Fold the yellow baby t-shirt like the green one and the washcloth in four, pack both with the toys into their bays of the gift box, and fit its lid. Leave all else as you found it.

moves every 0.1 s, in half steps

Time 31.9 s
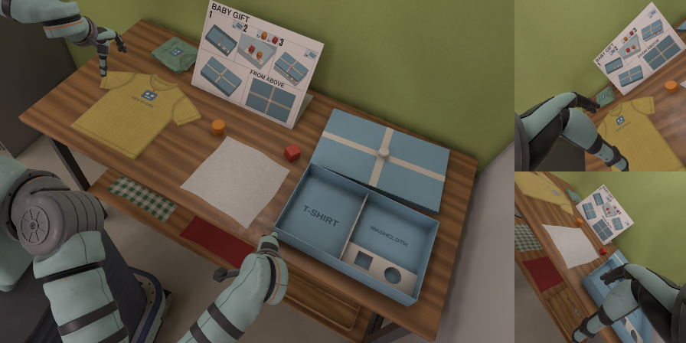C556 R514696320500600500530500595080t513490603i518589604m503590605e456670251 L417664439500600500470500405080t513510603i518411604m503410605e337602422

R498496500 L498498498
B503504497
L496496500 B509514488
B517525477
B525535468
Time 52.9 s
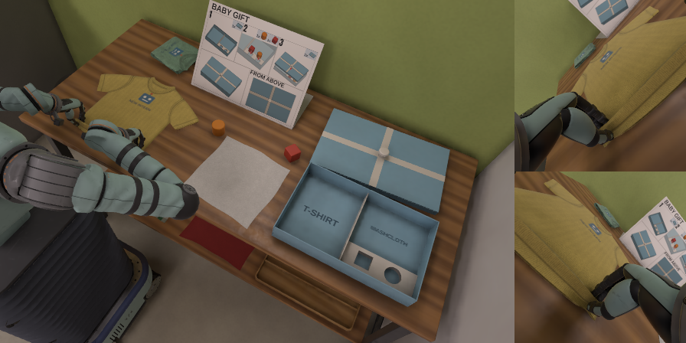C556 R416744429500600500549500587006t513527605i518545606m504547605e463709362 L366744456500600500452500412007t512473605i518454607m504452606e283716451

R500500500t500505500i500494499m500495500 Lt501493500i500508498m500506500
Rt500506500i500494498m500495500 Lt500491499i500507498m500506500
Rt500507499m500495500 L500502498t500496499m500506500
Rt500502499m500494499 Li499503499m500506499
Rt501510497m500497498 Lt501486496i499507497m500503498
Rt502523491i498488494m500494496 Lt503473490i498515493m500506496
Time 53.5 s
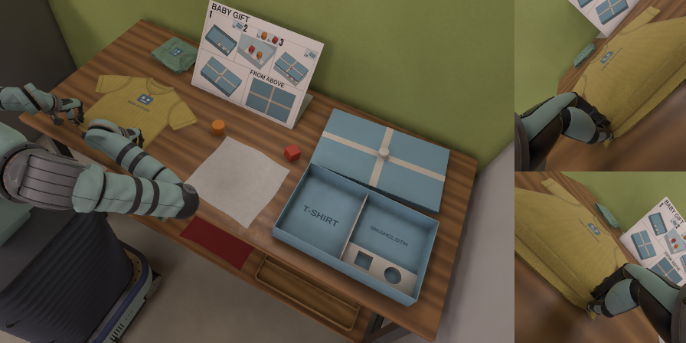C556 R416744429500600500549500587001t513528605i518542605m503541606e463709362 L366744456500600500452500412001t512472606i518458605m503459606e283716451

Rt504534484i497480490m501491494 L498500498t505462481i497522488m501510493
Rt505537480i496478487m501489493 Lt506460478i496524486m501511493
Ri495479488
R500502498t506536480i496478487 L500502500
Rm501488493
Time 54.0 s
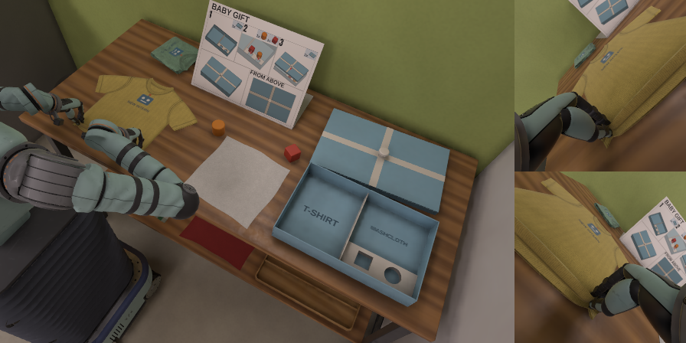C556 R416744429500600500549500587000t512532604i518541605m504542605e463709362 L366744457500600500452500412000t513469606i518458606m504459605e283716451

L500502498
hold
hold
R500496500 L500496500
R500490500 L500490500
R502482500 L500484500
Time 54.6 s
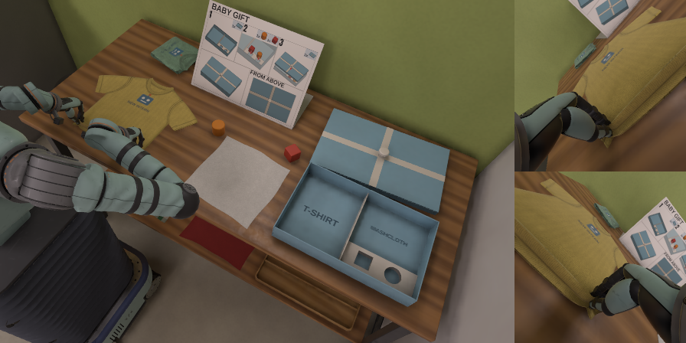C556 R416743429500600500549500587000t511532605i518541605m503542605e463709363 L366743457500600500452500412000t513469606i519458606m504459605e284716451

R502474500 L500476500
R500470502 L502468502
R500464502 L502464502
R502458504 L502460504
R504454506 L504456506e519490517
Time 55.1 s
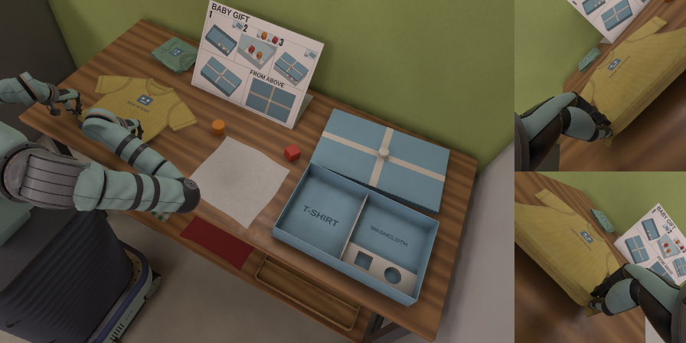C556 R417733430500600500549500587000t511532605i518541605m503542605e464708366 L367733458500600500452500412000t513469606i519458606m504459605e287716452

R504452506 L504452506500502500500
R504450508e509474527 L506448508
R504448508e510470529 L506446508
R506446508e510468529 L506448508
R506448508e512466529 L506448508e522462539
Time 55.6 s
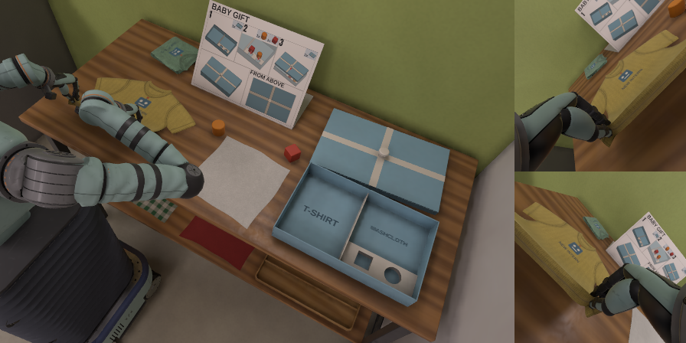C556 R419721433500600500549500587000t511532605i518541605m503542605e466701373 L368721460500600500451500413000t513469606i519458606m504459605e293711458

R504446508 L504446508e515438555
R502446504 L502448506e509422557
R500446502e521438525 L500446502e507414552
R500446500e523424523 L500446498e505412546
R498446496e519426519 L498446496e504412538
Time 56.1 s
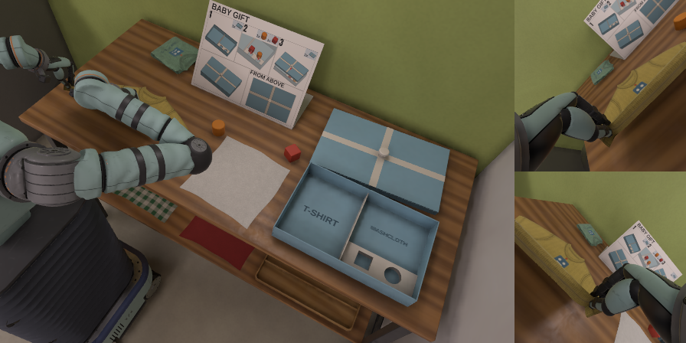C556 R420706434500600500549500587000t511532605i518541605m503542605e471685381 L369706462500600500451500413000t513469606i519458606m504459605e296690473

R496446496e515426515 L498444496e502414530
R496444496e513424513 L498444496e503418524
R496444494e510432509 L496444496e503430516
R496446494 L496446494e503442510
R494446492 L496446492e506446506
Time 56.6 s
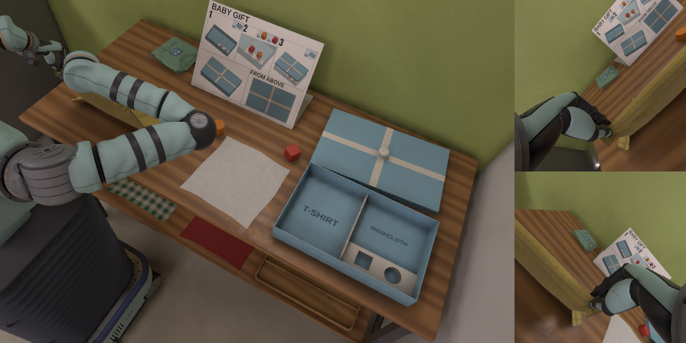C556 R419691433500600500549500587000t511532605i518541605m503542605e474664384 L369691461500600500451500413000t513469606i519458606m504459605e296668479

R496446492 L496446492e504450504
R496448492 L494448492e500452502
R495450490 L495450490e502454500
R491452487 L493452488e500454498
R491452485 L491452485e498452496
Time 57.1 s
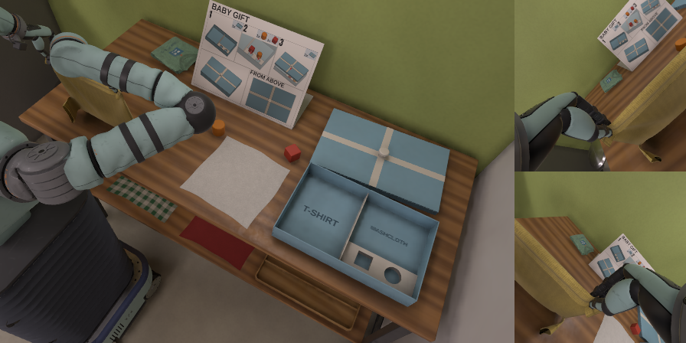C556 R417678431500600500549500587000t511532605i518541605m503542605e474650384 L367678459500600500451500413000t513469606i519458605m504459605e296653479

R489452479 L489452479e496442492
R487454475e497444486 L487454475e491438489
R485456473e495440482 L485456473e489446489
R483460473e493450484 L485460473e495456488
R485466473e496476494 L485464475e497464490
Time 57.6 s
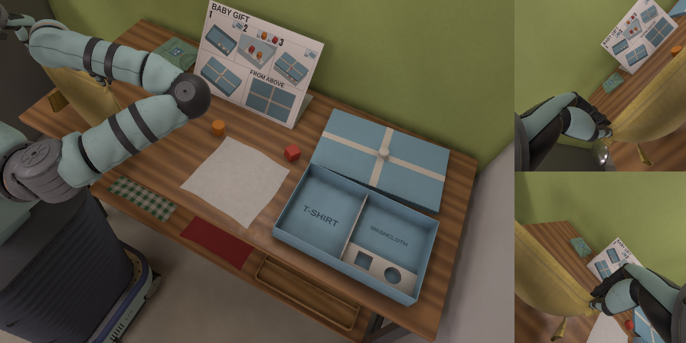C556 R414666424500600500549500587000t511532604i518541605m503542605e473634380 L364666452500600500451500413000t513469606i519458605m504459605e294637476

R487470475e497470488 L487468477
R489474481e493462484 L489474481
R491476483e493468484 L491476483e493468488
R491482485e495478488 L491482483e493470488
R493486488e497484490 L493486488e494482492
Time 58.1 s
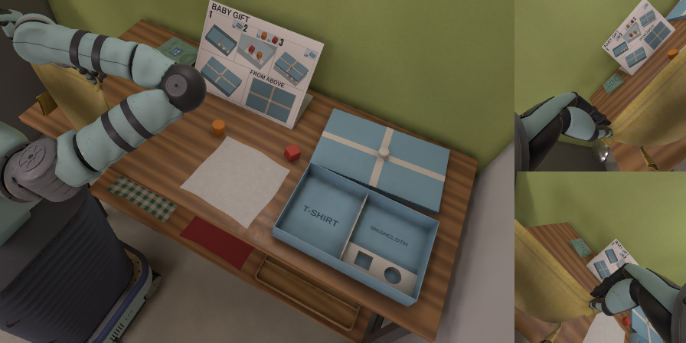C556 R411661420500600500549500587000t511532604i518541605m503542605e471625377 L361661448500600500451500413000t513469606i519458605m504459605e292628473

Re498492494 L496492494e498492496
hold
hold
hold
hold
